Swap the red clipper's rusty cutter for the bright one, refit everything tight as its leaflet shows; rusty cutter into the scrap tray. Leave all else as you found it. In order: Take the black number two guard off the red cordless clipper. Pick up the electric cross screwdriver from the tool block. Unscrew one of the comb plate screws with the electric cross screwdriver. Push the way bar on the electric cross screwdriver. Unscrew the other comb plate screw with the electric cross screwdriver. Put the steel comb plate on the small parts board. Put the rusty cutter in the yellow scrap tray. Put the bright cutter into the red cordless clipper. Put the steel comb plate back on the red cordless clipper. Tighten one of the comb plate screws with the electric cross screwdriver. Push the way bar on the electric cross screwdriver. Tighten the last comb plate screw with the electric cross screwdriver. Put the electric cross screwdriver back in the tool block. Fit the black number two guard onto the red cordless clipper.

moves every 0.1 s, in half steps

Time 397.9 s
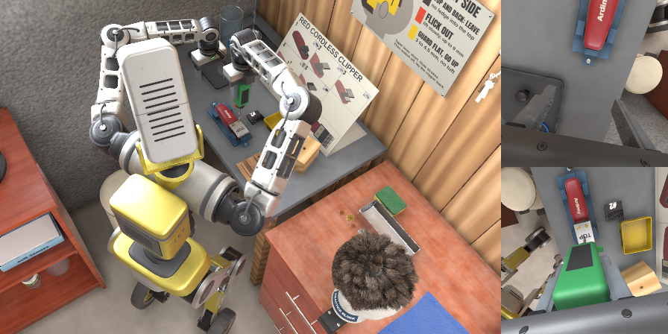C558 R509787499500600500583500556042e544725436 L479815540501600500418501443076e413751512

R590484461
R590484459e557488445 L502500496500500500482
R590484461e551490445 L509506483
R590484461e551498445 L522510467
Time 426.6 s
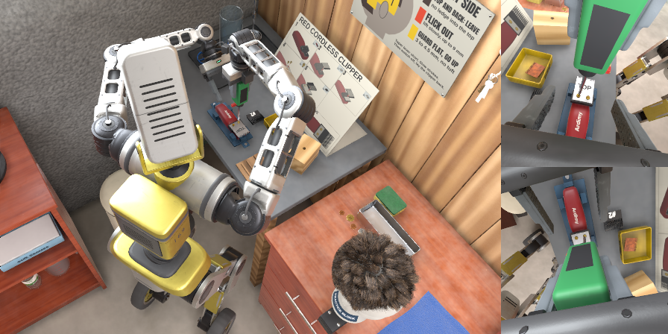C558 R506793505500600500582500557042e539729442 L497808516544565437418500443076e412771513

L459518552542500530500e498454500
L459518548546500531500e498454500
L459518548546500531500
L461514550546500531500
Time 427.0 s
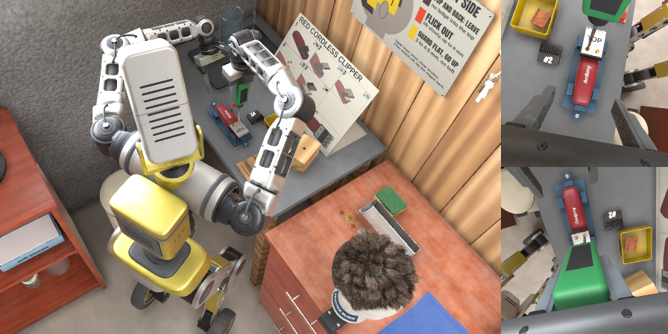C558 R506793505500600500582500557042e539730442 L488812527525590464418500443076e411761513

L461514548544500532500
L461512546542500530500
L468508540535500524500
L478506527527500518500
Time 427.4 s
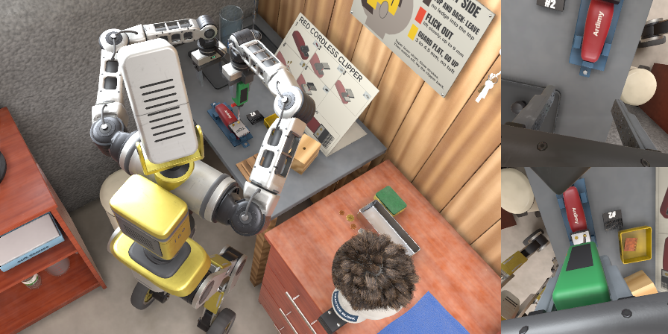C558 R506793505500600500582500557042e539730442 L480814538505600493418500443076e412756512

L489504515
L496502504504500504500
hold
hold
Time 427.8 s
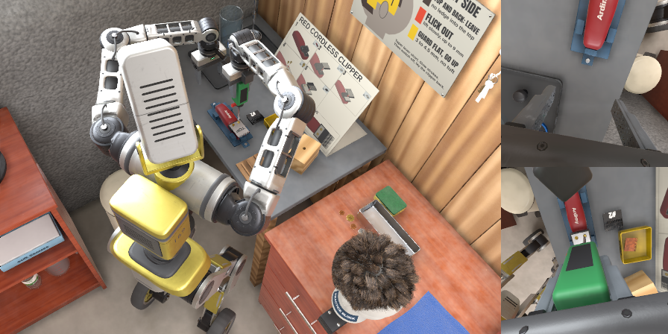C558 R506793505500600500582500557042e539730442 L479815540500600500418500443076e412755512

R500506500 L500498500
R500514500
R502516500
R500512500
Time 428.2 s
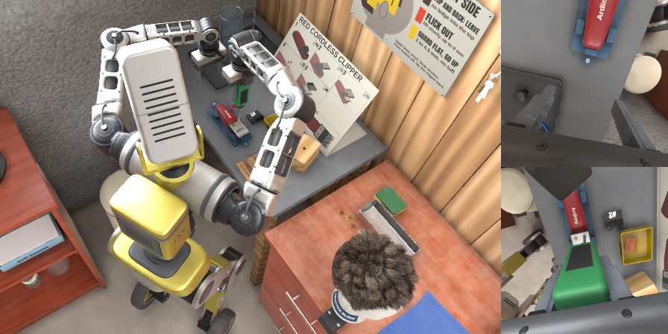C558 R506794505500600500582500557042e540730442 L479815540500600500418500443076e412755512

R500514500
hold
hold
hold
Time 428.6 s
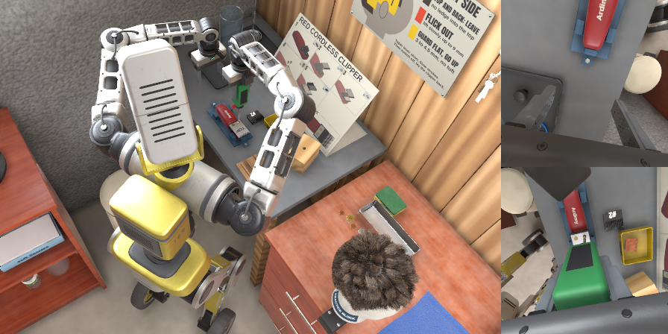C558 R506795505500600500582500557042e540731442 L479815539500600500418500443076e412755512

R500514500
hold
R500514500
hold
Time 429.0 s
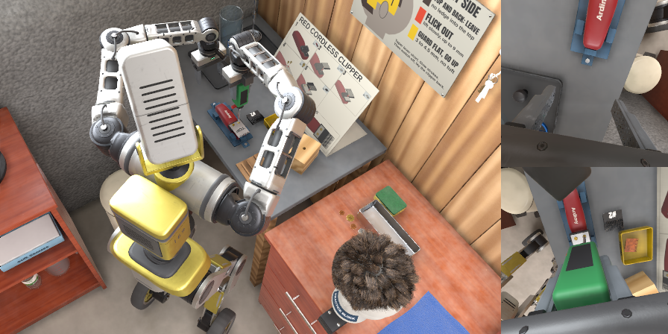C558 R506795505500600500582500557042e540731442 L479815539500600500418500443076e412755512

hold
R500514500
hold
R500514500
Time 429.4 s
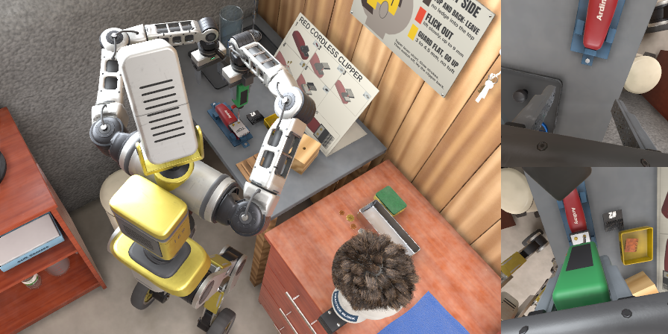C558 R506795505500600500582500557042e540731442 L479815539500600500418500443076e412755512

hold
hold
R500514500
hold
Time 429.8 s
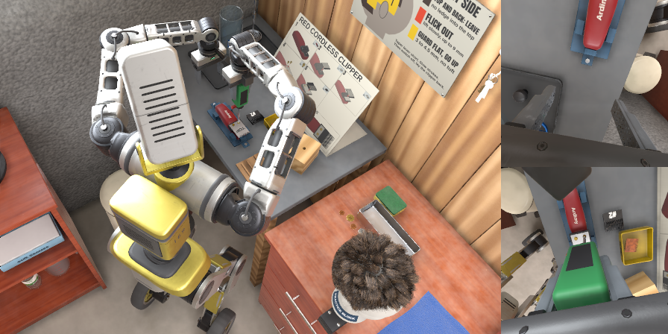C558 R506795505500600500582500557042e540731442 L479815539500600500418500443076e412755512

hold
R500514500
hold
hold
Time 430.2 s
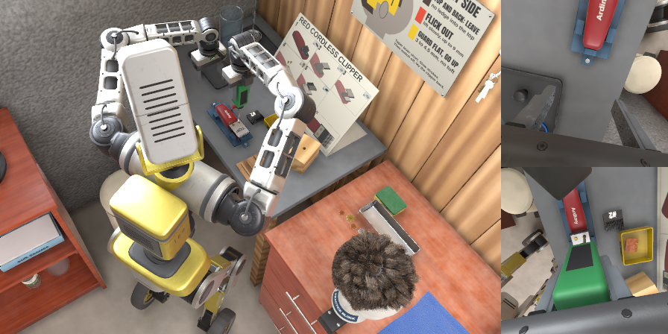C558 R506795505500600500582500557042e540731442 L479815539500600500418500443076e412755512

R500514500
hold
hold
hold
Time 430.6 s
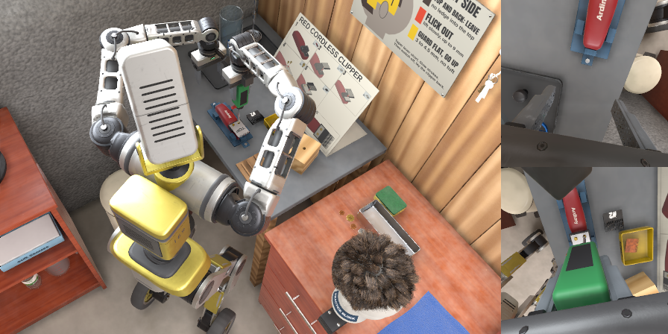C558 R506795505500600500582500557042e540731442 L479815539500600500418500443076e412755512

hold
hold
R500512500
hold
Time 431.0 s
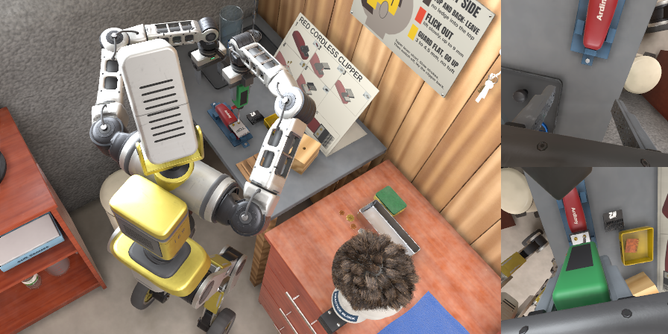C558 R506795505500600500582500557042e540731442 L479815540500600500418500443076e412755512

hold
hold
hold
hold
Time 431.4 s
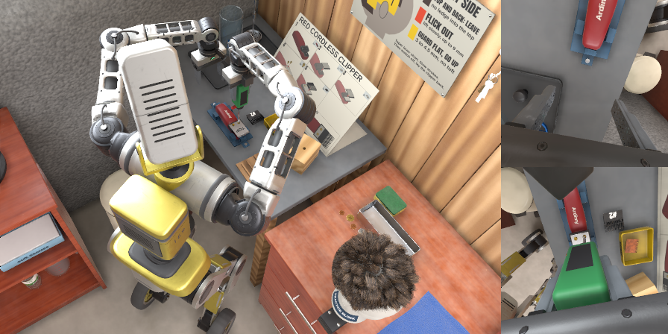C558 R506795505500600500582500557042e540731442 L479815540500600500418500443076e412755512

hold
hold
hold
hold
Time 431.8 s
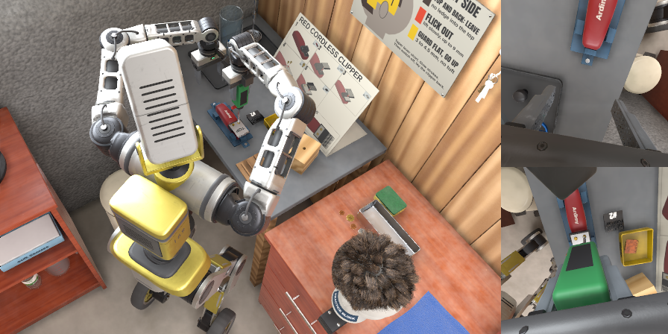C558 R506795505500600500581500559042e540731442 L479815540500600500418500443076e412755512

hold
hold
hold
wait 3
R500510500500502500500
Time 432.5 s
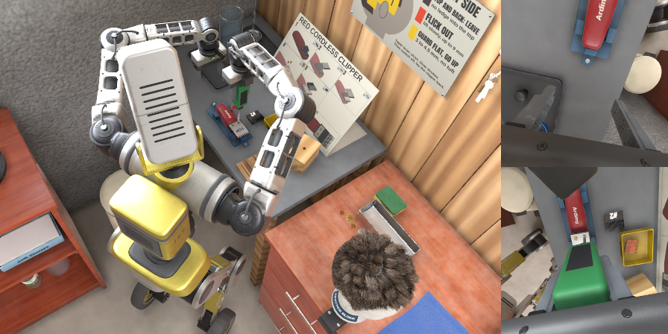C558 R506795505500600500581500559042e540731442 L479815540500600500418500443076e412755512

R500508500500500500500
R502508502498498500500
R502506502498496500500
R500502500
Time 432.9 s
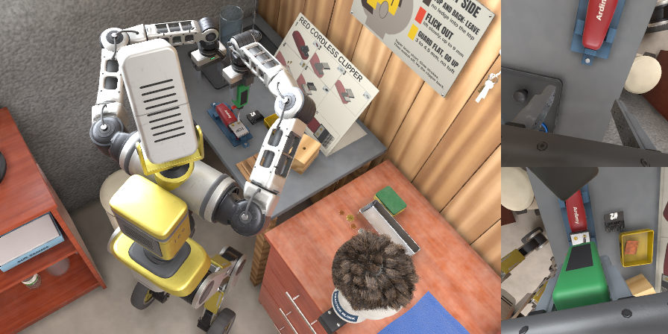C558 R506795505500600500580501560042e540731442 L479815540500600500418500443076e412755512

R500492498
R498482498
R492476494500502500500
R483484487500504500500
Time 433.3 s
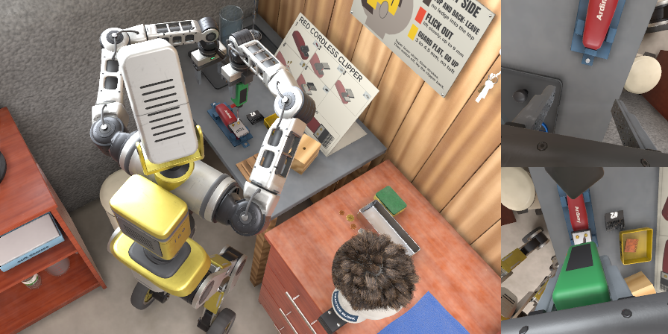C558 R505792504500600500580500560042e539730442 L479815540500600500418500443076e412755512

R479496485500506500500
R481500487500506500500
R488500493500504500500
R496498498
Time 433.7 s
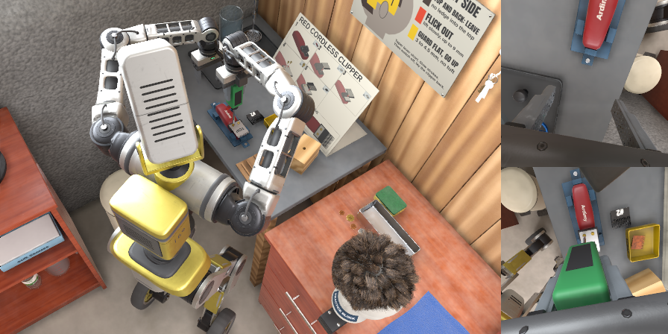C558 R501793502500600500582500557042e539728441 L479815540500600500418500443076e412755512

hold
hold
R500500498500502500500
R500504498500504500500
R500510500
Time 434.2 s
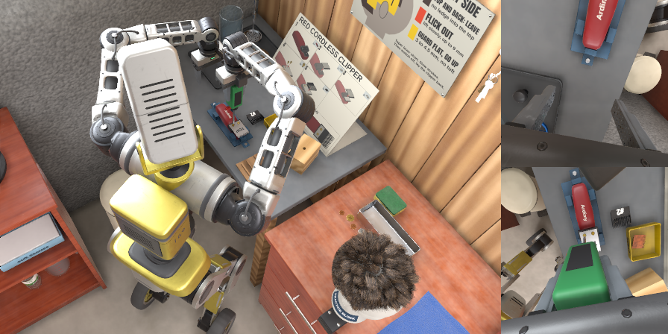C558 R501793502500600500583500555042e539728441 L479815540500600500418500443076e412755512

R498512500
R498512500
R500512498500500500500
R500514500
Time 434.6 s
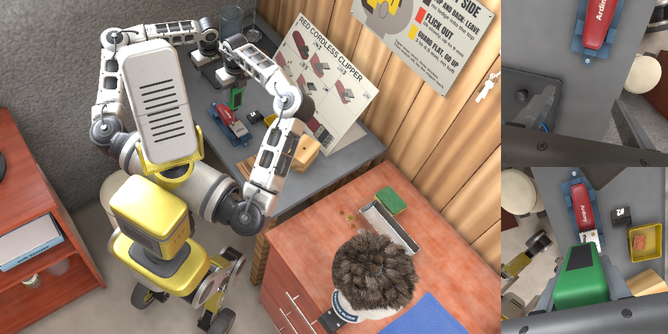C558 R501794502500600500584500555042e539729441 L479815539500600500418500443076e412755512

hold
hold
hold
R500514500
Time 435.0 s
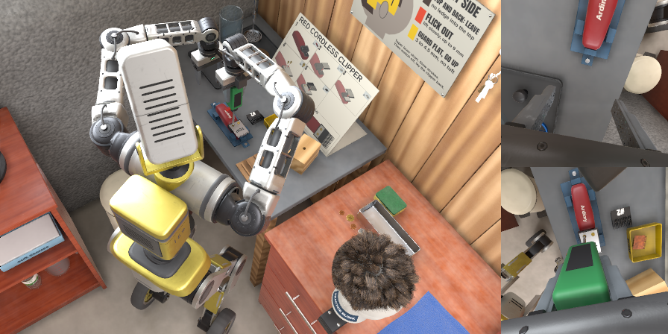C558 R501795502500600500584500555042e539729441 L479815539500600500418500443076e412755512

hold
hold
R500514500
hold
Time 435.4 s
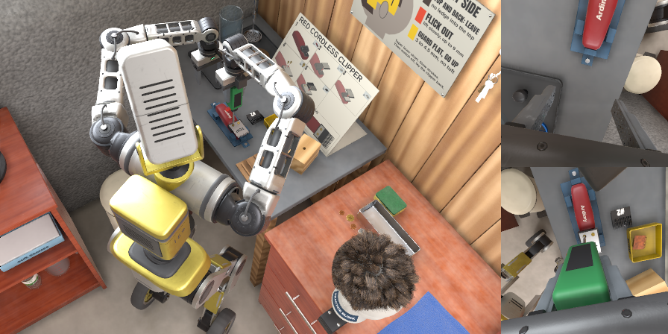C558 R501795502500600500584500555042e539729441 L479815539500600500418500443076e412755512

R500514500
hold
R500514500
hold
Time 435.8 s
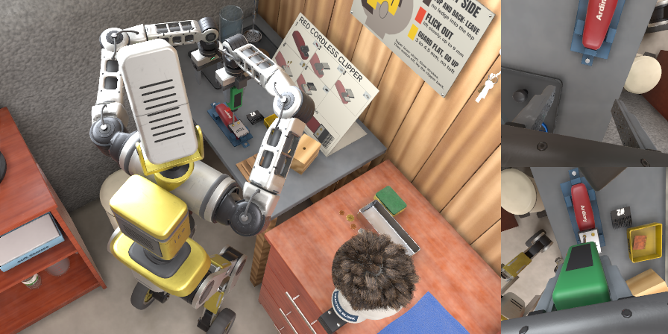C558 R501795502500600500584500555042e539729441 L479815539500600500418500443076e412755512

R500514500
hold
hold
R500514500
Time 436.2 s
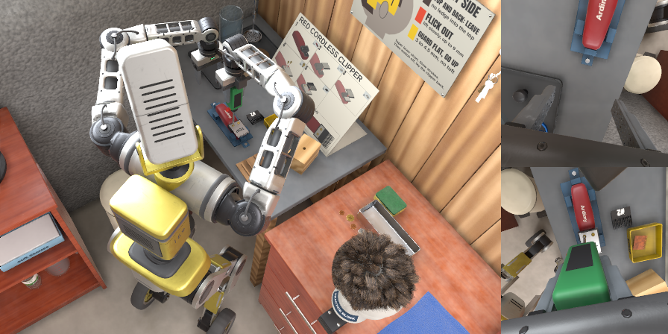C558 R501795502500600500584500555042e539729441 L479815540500600500418500443076e412755512

hold
hold
R500514500
hold
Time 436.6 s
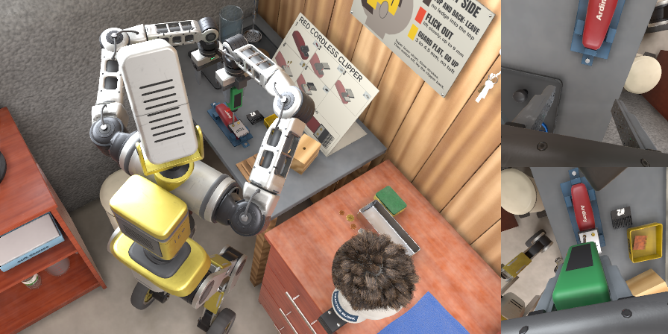C558 R501795502500600500584500555042e539729441 L479815539500600500418500443076e412755512

hold
hold
hold
hold
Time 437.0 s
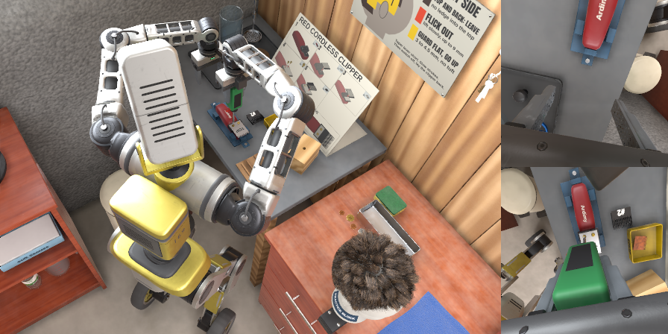C558 R501795502500600500583500555042e539729442 L479815540500600500418500443076e412755512

hold
hold
hold
hold
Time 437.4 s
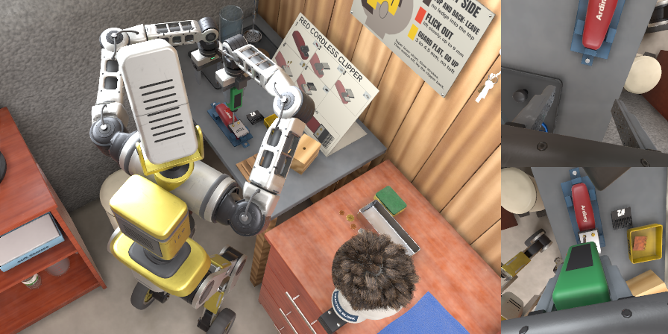C558 R501795502500600500583500556042e539729442 L479815540500600500418500443076e412755512

hold
hold
hold
hold
hold
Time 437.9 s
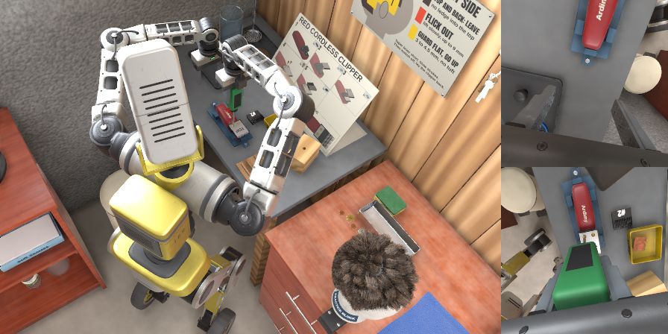C558 R501795502500600500582500557042e539729442 L479815540500600500418500443076e412755512

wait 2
R500510500500502500500
R500508500500500500500
R502506500500498500500
R502506500500496500500
R500500500
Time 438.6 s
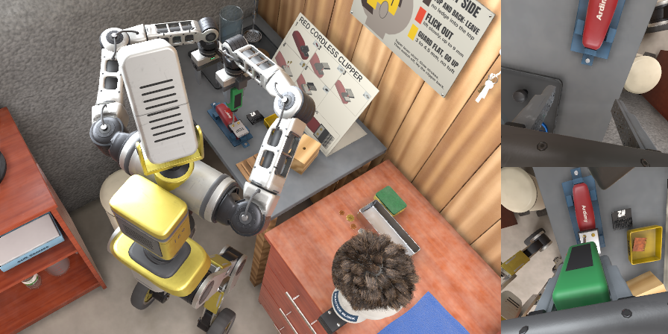C558 R501795502500600500581500558042e539729441 L479815540500600500418500443076e412755512

R500482500500498500500
R504460498
R522450491
R541460484500498500500e527476474
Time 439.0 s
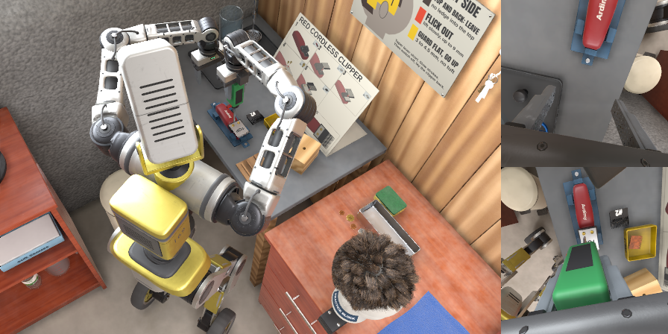C558 R503789501500600500581500559042e540727439 L479815540500600500418500443076e412755512

R565472476500492500500e544480465
R576482470498484500500e558490461
R567490472498474500500e550498467
R547494481500466500500
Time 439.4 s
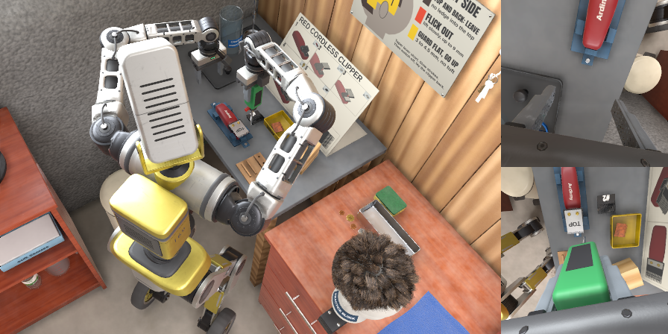C558 R518785495500600500573500568042e551724431 L479815540500600500418500443076e412755512

R533496486500464500500
R531498488500464500500
R531498486500464500500
R531498486500466500500
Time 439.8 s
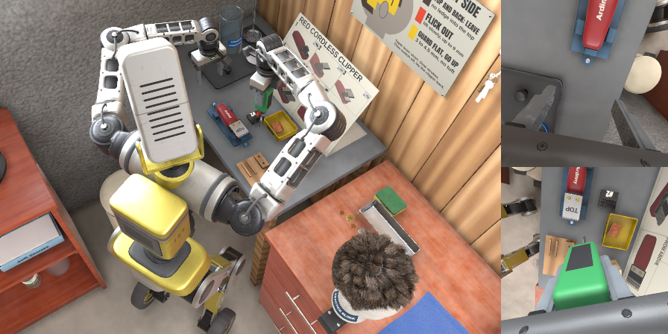C558 R525785492500600500551500586042e558726428 L479815540500600500418500443076e412755512

R529498488500466500500
R529498488500464498500
R529496488500464500500
R531496488500464500500
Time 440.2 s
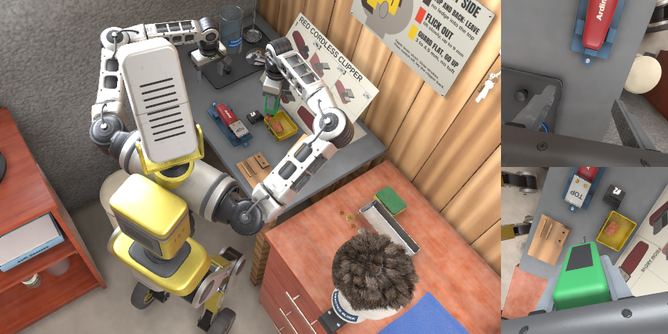C558 R532784489500600500526500597042e563728424 L479815540500600500418500443076e412755512

R531498486498466500500
R529498486498466500500e515504483
R529498488500464500500
R531496488502464500500
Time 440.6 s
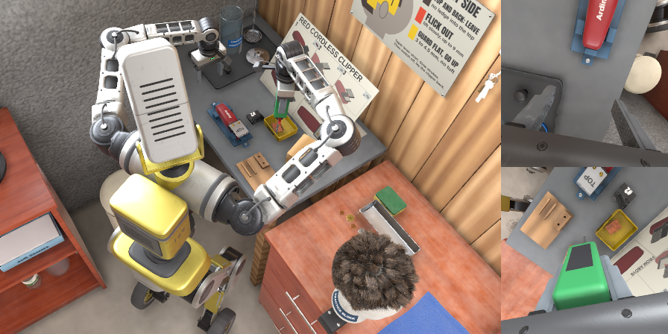C558 R539784486500600500498500600042e567730420 L479815540500600500418500443076e412755512

R531498488500464500500
R531498486500464500500
R531498486500466500500
R529498488500466500500 L502500498500500500490
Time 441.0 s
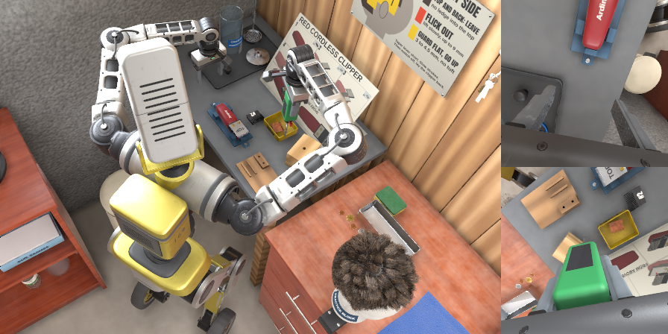C558 R546784484500600500471500596042e572733416 L479815540500600500418500443076e412755512

R529498488500464500500 L518504491
R531496488500464498500 L537510482
R531498486500464500500 L559514473e548498501
R531498486500464500500 L576518466
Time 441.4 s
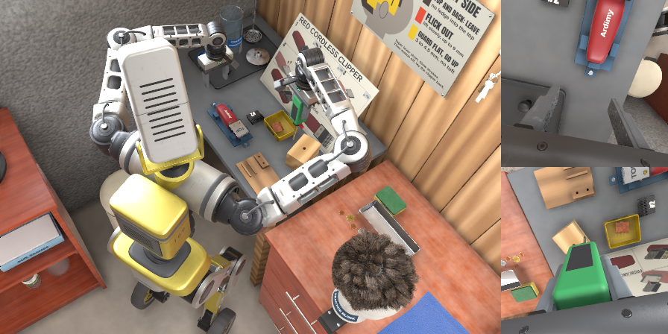C558 R553784481500600500446500584042e575735412 L486817536500600500418500443066e419755513

R531498488500464500500 L582520463500502500500
R529498488500466500500e509502483 L582528463
R527498488500468500500 L580534465
R525502489500470500500 L576542466
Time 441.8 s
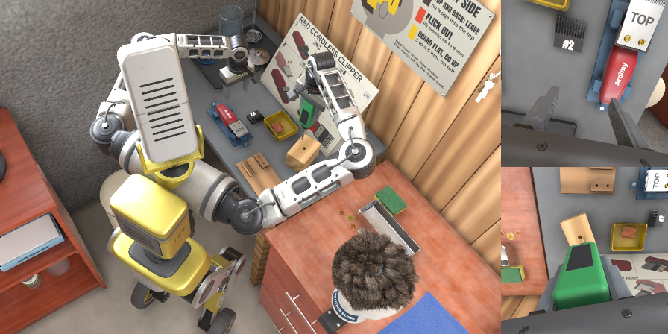C558 R559784478500600500425500567042e577737408 L505823528500600500417499444066e435758511

R518516493500480500500 L570550468
R508526498500490498500 L564556470e563526478
R502518500 L549548479
L531534486
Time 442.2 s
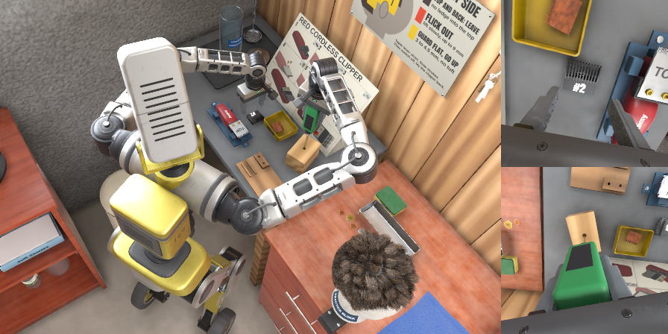C558 R562788477501600500419500559042e579739407 L519834522500600500417499444066e450764507

L516518493
hold
L500500500
hold
R500500498 L500502500
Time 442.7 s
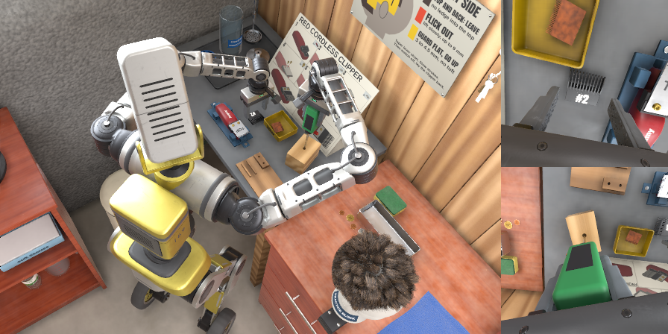C558 R562788477500600500419500559042e579739407 L521836521500600500417500444066e452766506

R500508498500500502500 L500516502500496500500
R500518498 L500532502500494500500
R500524498 L500538502
R500532500 L500532502
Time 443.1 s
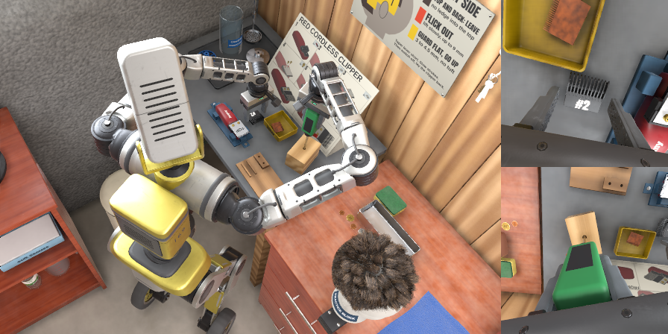C558 R562792477500600500419499559042e580741407 L521842521500600500419500441066e453770505

R500550500 L500518500
R500566500 L500506500
R500554498
R500532498
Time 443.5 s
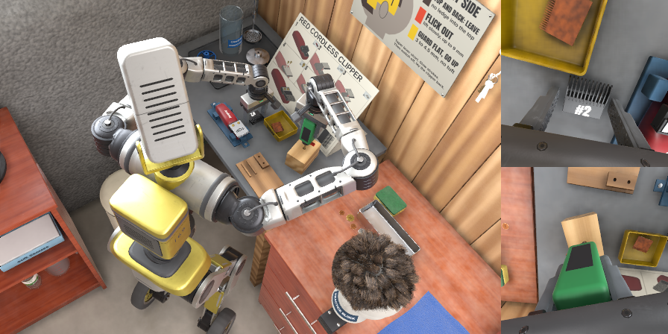C558 R562805477500600500419499559042e582746407 L521845521500600500419500441066e453771505

R498512500
hold
R500502500498500500500 L500500500
hold
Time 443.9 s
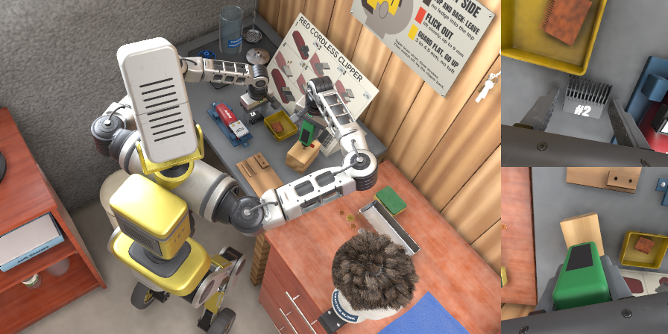C558 R562806477500600500419500559042e582747408 L521845521500600500419500442066e453771505

hold
R500498500
hold
hold
hold
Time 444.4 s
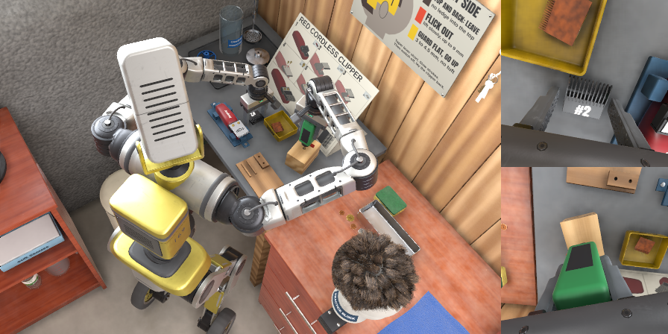C558 R562806477500600500419500559042e581747408 L521845521500600500419500442066e453771505

R500500500500500500530 L500500500500498500474
hold
hold
hold
